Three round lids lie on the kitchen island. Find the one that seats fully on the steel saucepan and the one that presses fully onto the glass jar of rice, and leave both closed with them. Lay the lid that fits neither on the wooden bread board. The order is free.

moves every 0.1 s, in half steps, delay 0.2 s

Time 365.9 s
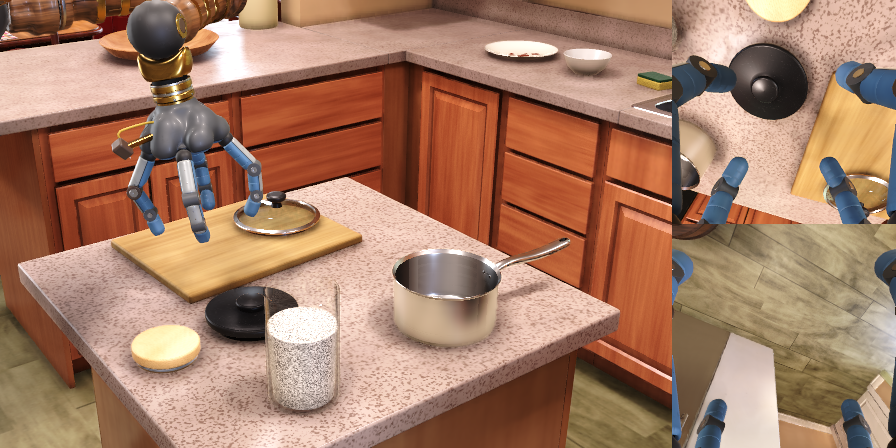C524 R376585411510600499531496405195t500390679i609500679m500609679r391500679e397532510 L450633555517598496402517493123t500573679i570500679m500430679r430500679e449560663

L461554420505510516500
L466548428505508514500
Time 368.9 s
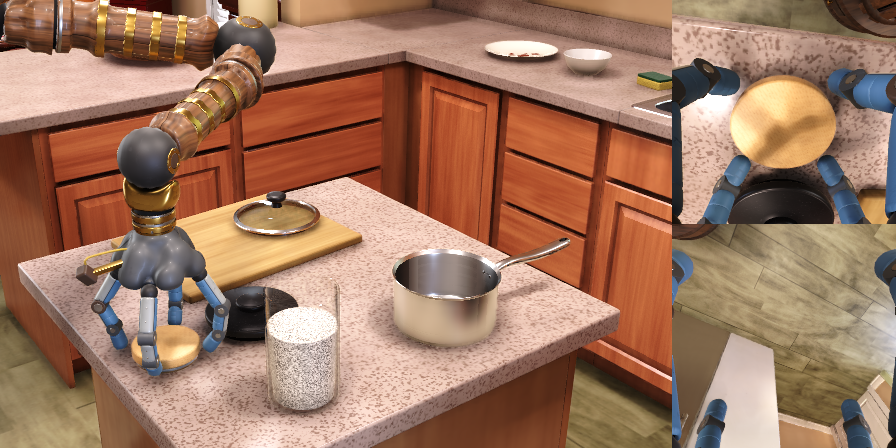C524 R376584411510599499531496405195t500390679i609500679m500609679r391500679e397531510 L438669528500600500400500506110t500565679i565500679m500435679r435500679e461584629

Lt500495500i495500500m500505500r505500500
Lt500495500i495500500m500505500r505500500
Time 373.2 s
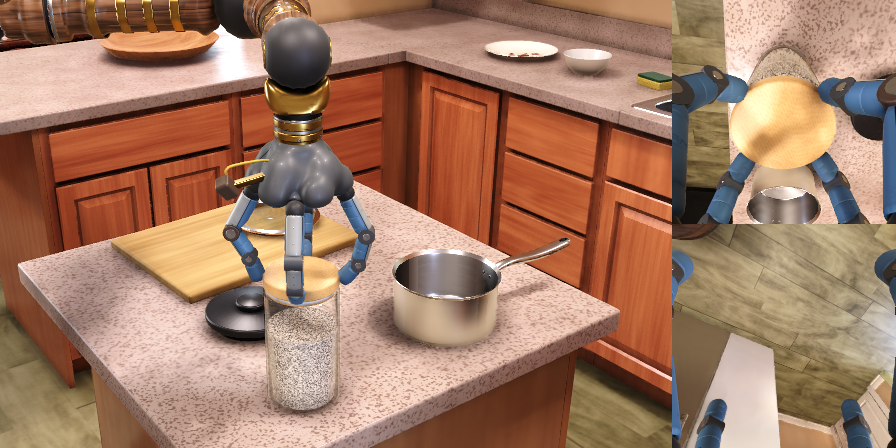C524 R376585411510600499531496405195t500390679i609500679m500609679r391500679e397531510 L489628503500600500400500505091t500555678i556500678m500443678r445500678e465561605

hold
hold
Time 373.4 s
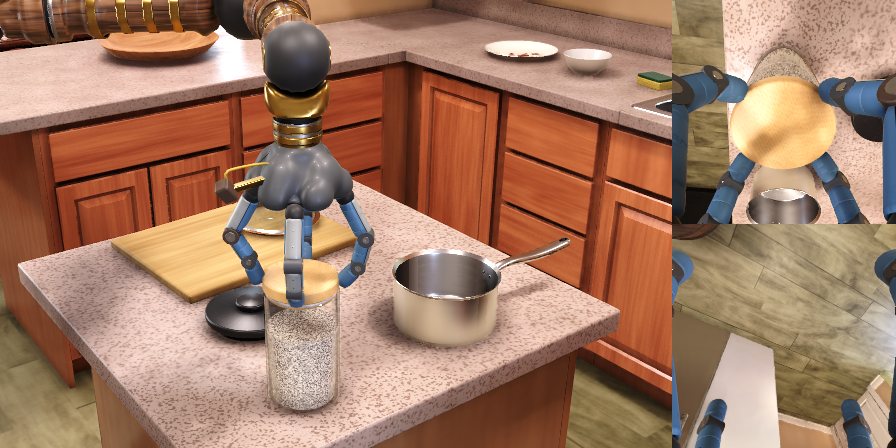C524 R376584411510599499531496405195t500390679i609500679m500609679r391500679e397531510 L489629503500600500400500506091t500555678i556500678m500443678r445500678e465561605

L496504498
L496510498
L496514500
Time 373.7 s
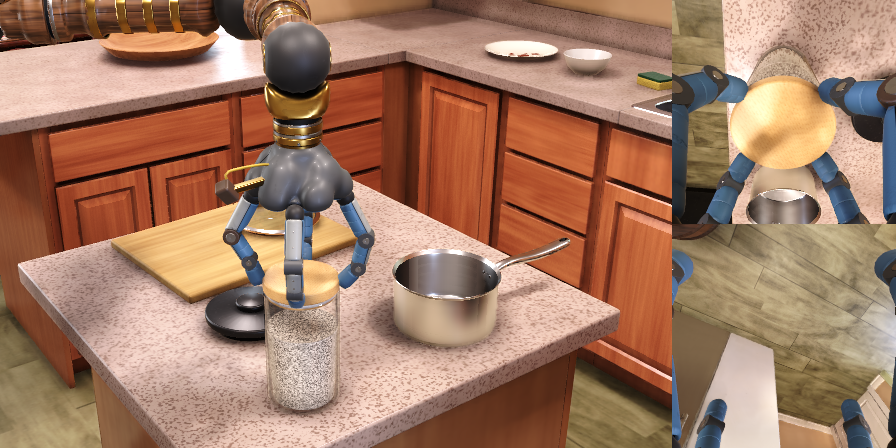C524 R376584411510599499531496405195t500390679i609500679m500609679r391500679e397531510 L489630503500600500400500506091t500555678i556500678m500443678r445500678e465561605

L496518500
L498524500
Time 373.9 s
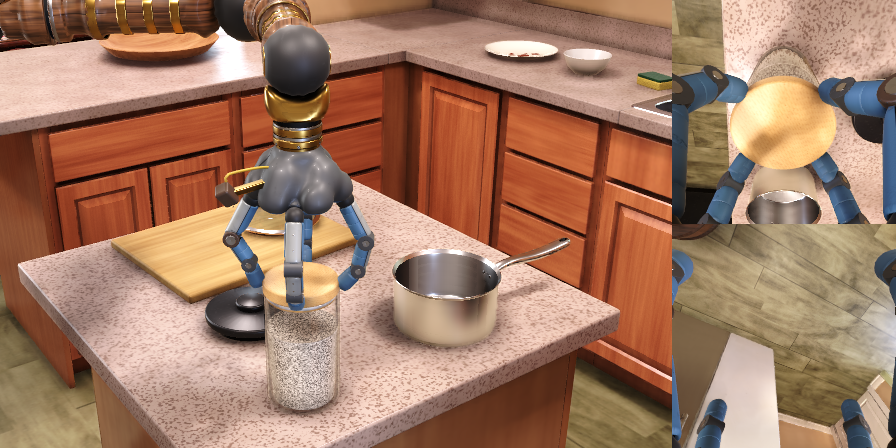C524 R376584411510599499531496405195t500390679i609500679m500609679r391500679e397531510 L489630503500600500400500505091t500555678i556500678m500443678r445500678e465562605

L498528498
hold
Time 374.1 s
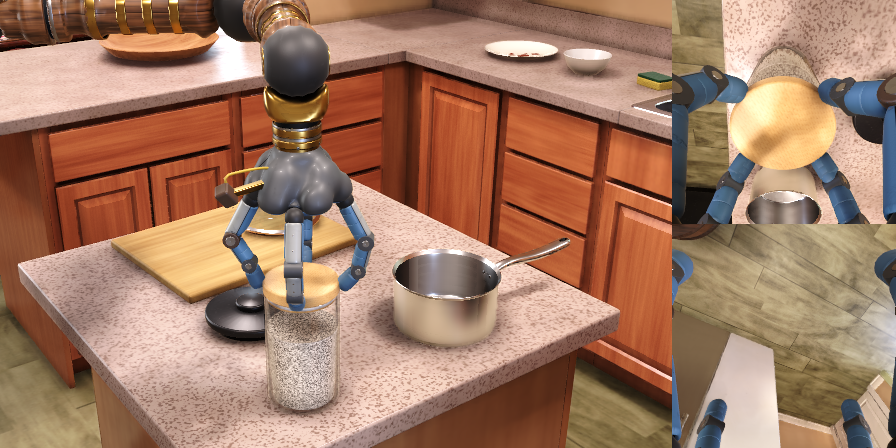C524 R376584412510599499531496405195t500390679i609500679m500609679r391500679e397531510 L489631503500600500400500505091t500554678i556499678m500443678r445499678e465562605

hold
L496522500
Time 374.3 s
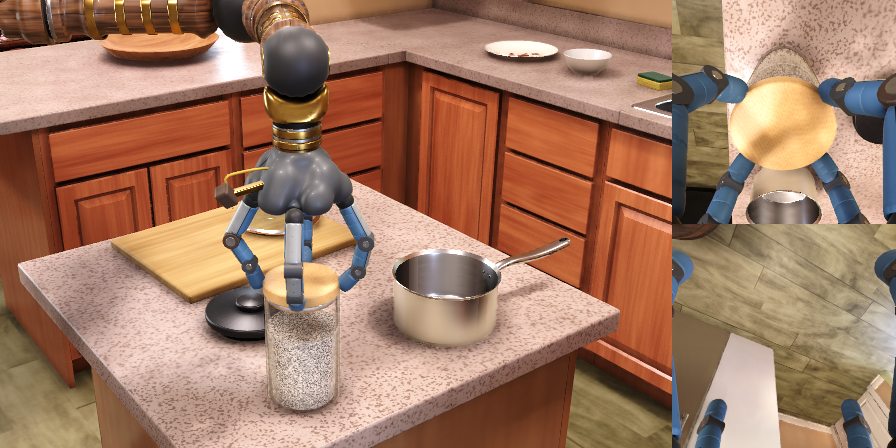C524 R376584412510599499531496405195t500390679i609500679m500609679r391500679e397531510 L489631503500600500400500505091t500554678i556500678m500443678r445499678e465563605

L496514500
L496508500
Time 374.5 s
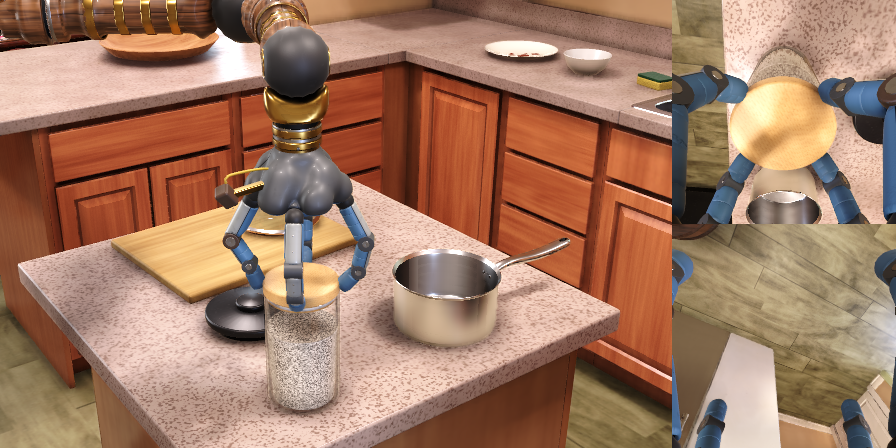C524 R376584412510599499531496405195t500390679i609500679m500609679r391500679e397531510 L489631503500600500400500505091t500554678i556500678m500443678r445500678e465563605

L496502498t500480494i471500491m500529491r529500491
Lt500493498i490500498m500510498r510500498
